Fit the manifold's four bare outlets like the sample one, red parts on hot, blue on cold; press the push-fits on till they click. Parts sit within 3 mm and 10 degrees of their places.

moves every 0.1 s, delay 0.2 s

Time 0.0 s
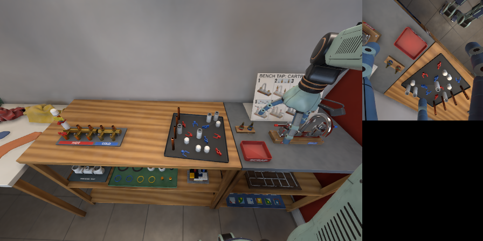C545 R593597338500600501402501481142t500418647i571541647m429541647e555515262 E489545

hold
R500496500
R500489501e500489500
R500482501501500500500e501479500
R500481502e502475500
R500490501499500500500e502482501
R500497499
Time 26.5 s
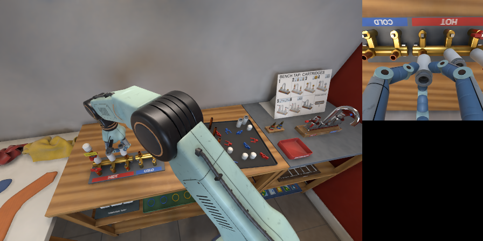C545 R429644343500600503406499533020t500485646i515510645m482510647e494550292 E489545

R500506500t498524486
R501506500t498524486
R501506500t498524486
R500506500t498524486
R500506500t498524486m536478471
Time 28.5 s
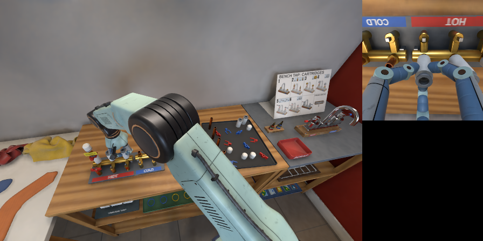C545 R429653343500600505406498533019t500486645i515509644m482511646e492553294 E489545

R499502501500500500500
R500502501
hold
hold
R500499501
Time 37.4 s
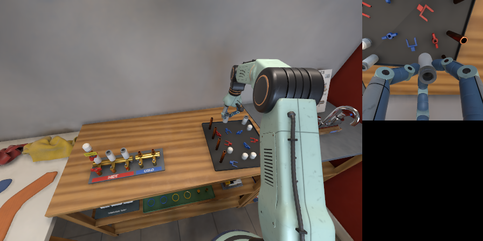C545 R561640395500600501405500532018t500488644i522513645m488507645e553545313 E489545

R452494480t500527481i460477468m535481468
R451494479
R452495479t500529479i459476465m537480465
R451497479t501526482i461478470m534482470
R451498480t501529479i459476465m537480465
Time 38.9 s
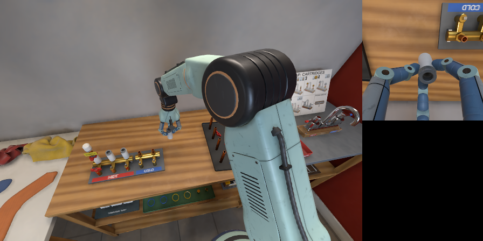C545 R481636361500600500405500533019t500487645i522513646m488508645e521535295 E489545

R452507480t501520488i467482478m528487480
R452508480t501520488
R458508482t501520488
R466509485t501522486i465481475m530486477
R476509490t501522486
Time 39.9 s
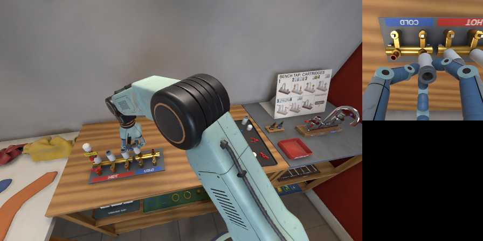C545 R446644346500600500405500533019t500487645i522513646m488508645e504543293 E489545

R502500502499500501500
R504501503498500502500
R505501503498500503500
R503502502
R502504501t501520488i466481476
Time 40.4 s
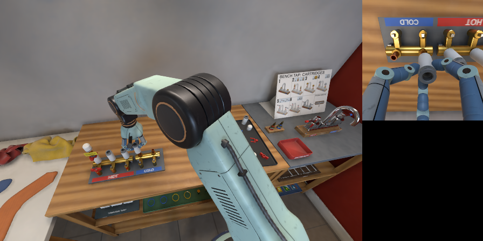C545 R447644347497600498405498533019t500487645i522513646m488508645e505543294 E489545

R501506500t501520488
R500506500t501519488m528488480
R500506500t501519488
R500506500t501519489
R500506500t501520489
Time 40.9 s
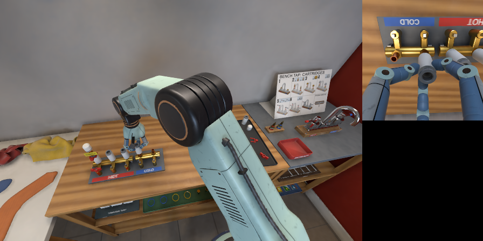C545 R447647347496600498405497533019t500487645i522512645m488508645e505544295 E489545

R500506500t501520489
R500505500t501520488
R500505500t501520488m527488481
R500506500t501520488i465482475
R500506500t501520488
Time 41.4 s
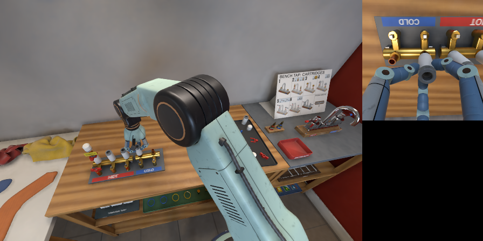C545 R447650347496600498405497533019t500487645i522512645m488508645e504545296 E489545

R500505500t501520488
R500505500t501520488
R500506500t501520488
R500508500t501523486i462479471m531486477
R500510500t501526483i460478466m534484472
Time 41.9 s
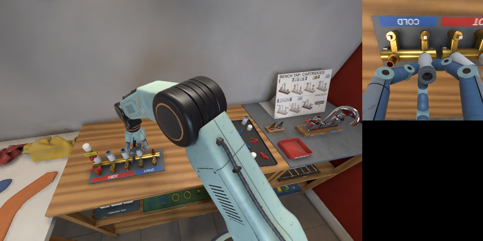C545 R447652347496600498405497533019t500487645i522513645m488508645e504546297 E489545

R500512500t501528480i457476461m537482467
R500514500t500530477i460477468m537478464
R500515500t500530478
R500517500m536479465
R499501501
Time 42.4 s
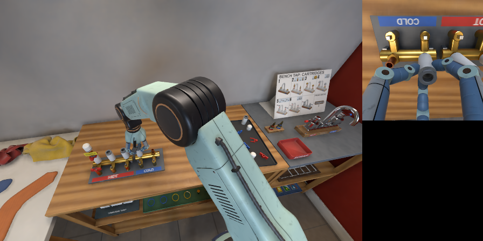C545 R447653348496600498405496532018t500488644i522513645m488507644e503547297 E489545

hold
hold
R500502500
hold
hold
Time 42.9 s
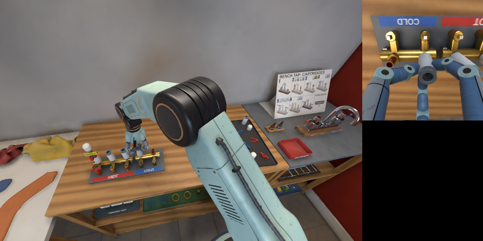C545 R447653348496600497405497532018t500488644i522512645m489507644e503546297 E489545

R500499499
R500496499
R500495500t500528481i461478471m534480469
Rt500528480i461478470m535480468
Rt500530478i459477468m536479465
hold
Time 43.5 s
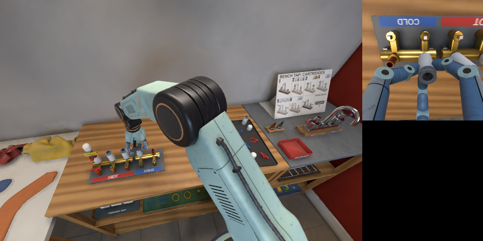C545 R448652347496600497405497532018t500487644i522512645m488507644e504546296 E489545

Rt500524484i467481478m529483475
R500497499t500509496i487493495m511494494
Rt500499500i501500500m499500500
R500498500t500497500i502502500m498501500
Rt500496499i504502499m496502499
R501494499t500480500i514509500m483511500
R501487500t500479501i514508500m482511501
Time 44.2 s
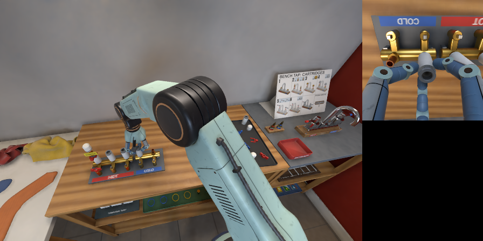C545 R447652348496600498405497532025t500484645i525514646m486508645e504546296 E489545

R504480501t500484502i508505501m486508502
R509478504i499500501m494503501
R523483510i495497501
R537489515501500499500
R545493519
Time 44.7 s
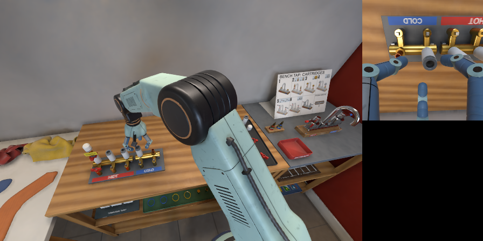C545 R453642350496600498405497533058t500464647i534520647m469518646e509541295 E489545

R548495521501500499500
R549497521501500499500
R550498521501500499500
R550499521501500499500
R549498521502500499500
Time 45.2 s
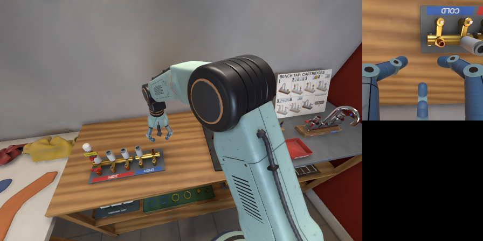C545 R479640361497600500405497532056t500464647i531518647m469518646e521536297 E489545

R549499521
R549500521501500498500
R550500521
R550501521501500499500
R550501521502500499500
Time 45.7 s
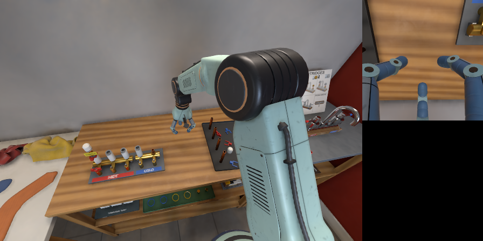C545 R503639371498600502405498532056t500464647i531518647m469518646e530535299 E489545

R549502521
R550502521502500499500
R549502521
R549502521
R549503521501500498500
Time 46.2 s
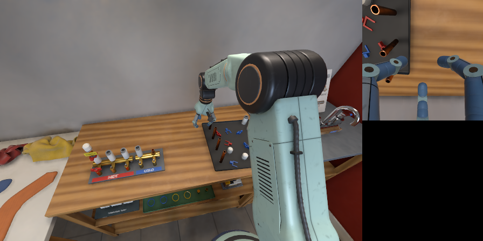C545 R533640384499600504405498532056t500464647i531518647m469518646e543537305 E489545

R549504522502500498500
R550504522
R550504521502501499500
R548505520
R549506521502500499500
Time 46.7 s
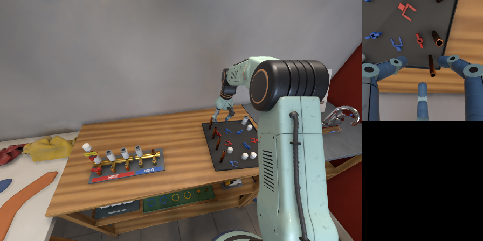C545 R560642396501600506405499532056t500464647i531518647m469518646e554545313 E489545

R549507521
R548508521502500499500
R548509521502500499500
R549510521502500499500
R547513520502500499500
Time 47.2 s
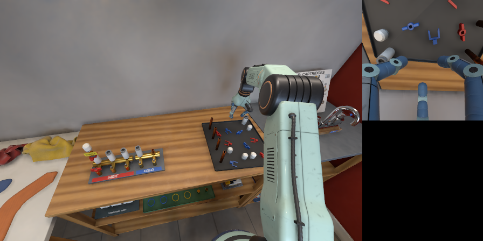C545 R587646408502600508405499532056t500464647i531518647m469518646e567559321 E489545

R540515517502500499500
R531516514
R519515509501500499500
R510512504501500499500
R503506502
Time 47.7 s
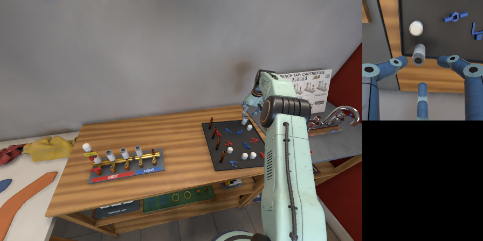C545 R606654416503599510405499532056t500464647i531518647m469518646e578579327 E489545

hold
hold
R500500500
R500501500t500505500i495497500m504498500
R500506500
R500512499t500505500i495497500m504498500
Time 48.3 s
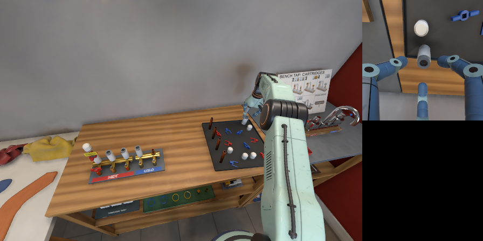C545 R607655416503599511405500532056t500464647i531518647m469518646e578580328 E489545

R499518499500501499500t500505500i495497500m504498500
R499521499t500505500i495497500m504498500
R500517500t500505500i495497500m504498500
R501511500t500505500i495497500m504498500
R500505500t500505500i495497500m504498500
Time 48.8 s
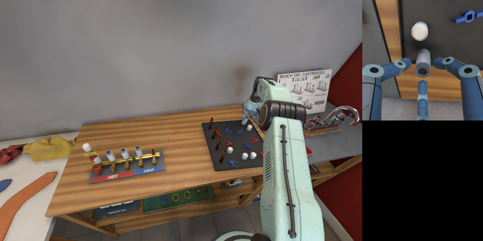C545 R607662416504599511406500533041t500471647i524514647m475515646e578582328 E489545

Rt500505500i495497500m504498500
Rt500505500i495497500m504497500
Rt500505500i495497500m504497500
Rt500506499i494497499m504497500
Rt500507497i491495495m508495496
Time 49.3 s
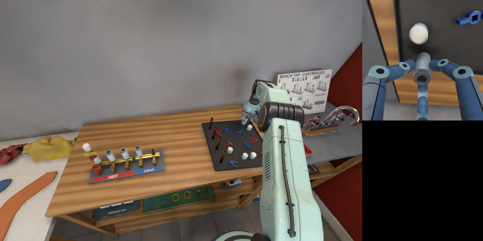C545 R607665416504599511406500533027t500479647i518510647m480512646e578583329 E489545

Rt500520489i474485482m525486484
Rt500532479i462478465m538478468
Rt500534475i459477460m540477463
Rt500533476i460478461m539476464
R500499500t500532478i459479462
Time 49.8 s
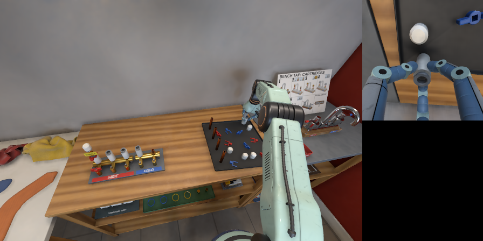C545 R607665416504599511406500533020t500483646i515507646m483511645e578583329 E489545

R499492499t500531479
R496483498
R485473493
R473467487
R462467483
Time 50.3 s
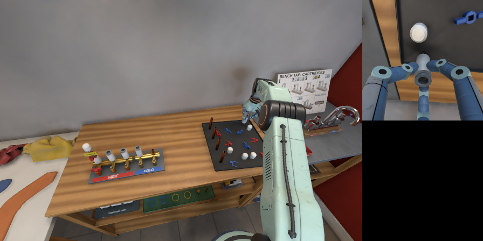C545 R605661415504599511406500533019t500484645i515507646m484512645e576576327 E489545

R456473480i458480462m538474465
R453477478
R453480478
R452482478
R451484478
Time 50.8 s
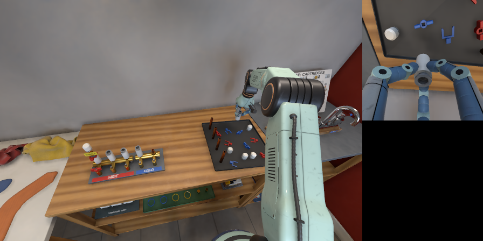C545 R583645405504599512406500533019t500484645i515507646m483512645e563551317 E489545

R451486478i458481461m538473464
R451487478
R450488477
R450490477
R450491477
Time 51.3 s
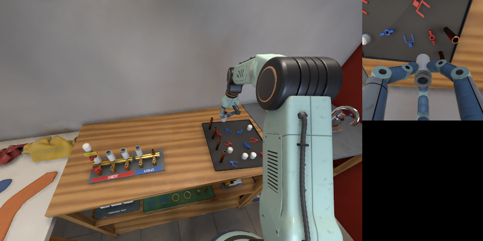C545 R559638394504599512406500533019t500484645i515508646m483511645e553539308 E489545

R450491478
R451492478500499501500
R450494477t500529482i460482465m536475468
R449495476t500529481i459482464m537475467
R450496477499500500500t500526484i462484469m534476471
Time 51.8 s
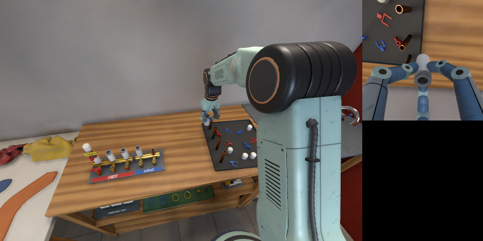C545 R529633380504599512405500532019t500484645i515508646m483511645e540530296 E489545

R450497478t500529481i459482464m537475466
R449498477i460482465m537475467
R449499477i460481464m538475466
R449501477t500525485i465484472m534479473
R450503477
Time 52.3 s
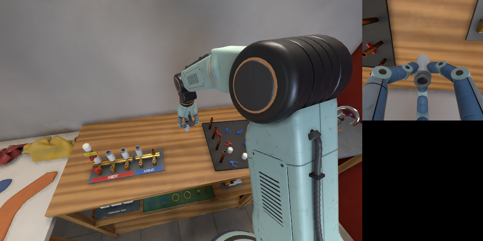C545 R501631367504599512405500532020t500484645i513509646m481510645e530528290 E489545

R451506477t500521488i470485477m533482476
R451509477t500525486i467482473m537480472
R453514478t500524486
R460519482t500523487i469483475m536481474
R469523486i469484476m535482474
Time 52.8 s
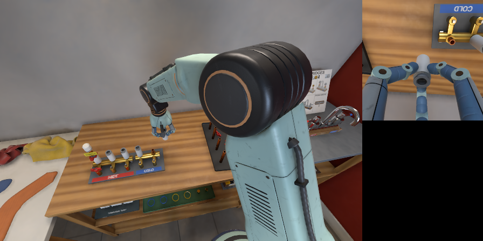C545 R474634355504599511405500532020t500483645i512510646m480509646e518531288 E489545

R484519493t500525485i467482473m538481471
R494514498i468483474m537481472
R499508499t500522488i470484478m534483476
hold
Rm535483476
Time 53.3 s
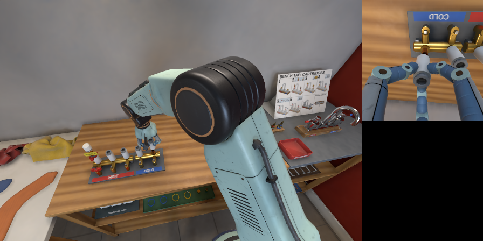C545 R463644349504599511405500532020t500483645i512510646m480510646e512536290 E489545

hold
hold
R500501499499500501500
R500502497498500502500
R500504497
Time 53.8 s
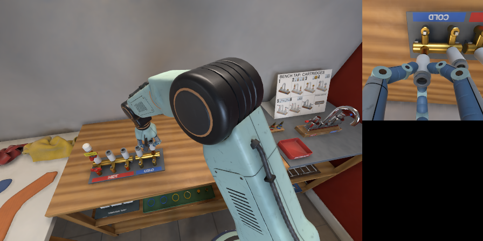C545 R463644349503599511405499532020t500483645i513509646m480510646e512535290 E489545

R500505499
R500506500t499522488i470484477m535484475
R500506501
R500505500
R500505500
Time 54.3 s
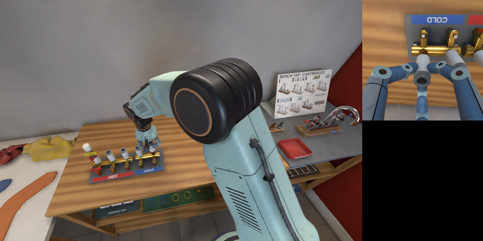C545 R462647348502600509405499532020t500483645i513509646m481510646e512536291 E489545

R500506500
R500506500
R500506500
R500505500
R500505500t499521488
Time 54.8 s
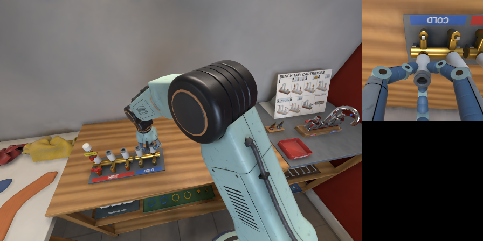C545 R462650348502600509405499532020t500483645i514509646m481511645e511537292 E489545

R500505500
R500506500
R500506500
R500507500t499525486i466483473m538481471
R500509500t499528483i463481468m541479466
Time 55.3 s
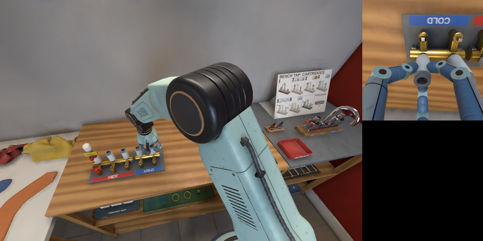C545 R462652349501600510405498532020t500483645i514508646m481511645e510538293 E489545

R500511500t499530480i461479463m543478461
R500513500t500532477i461477462m540477465
R500515500t500532478
R500516500i462478463
R499501501
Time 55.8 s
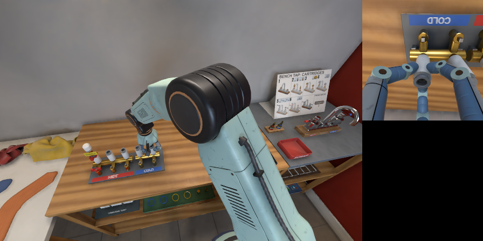C545 R462653349501599510405498532019t500484645i513508645m481511645e509539294 E489545

Ri463478465
hold
R500501501
hold
hold
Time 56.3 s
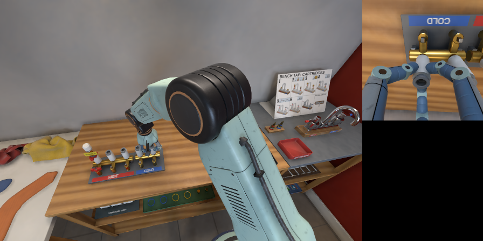C545 R462653349502600510405498532019t500484645i512507644m480510645e510539293 E489545

R500498500
R501495500
hold
hold
Rt500525484i469482475m534481476
R500497500t500509496i488493494m513493495
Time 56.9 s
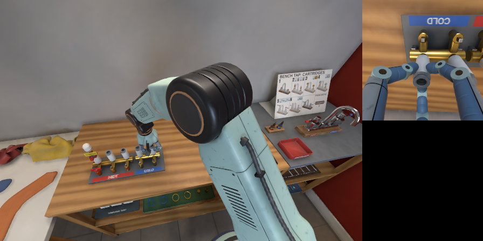C545 R463653348502600509405498532019t500484645i512508645m480510645e511538293 E489545

Rt500499500i501500500m499500500
Rt500497500i502501500m498501500
R500492500t500496499i504502499m496502499
R501484500t500487500i513508500m491506500
R505477502500498499500t500485500i515508500m491506500
R511474505499496500500t500490501i510506501m496503501
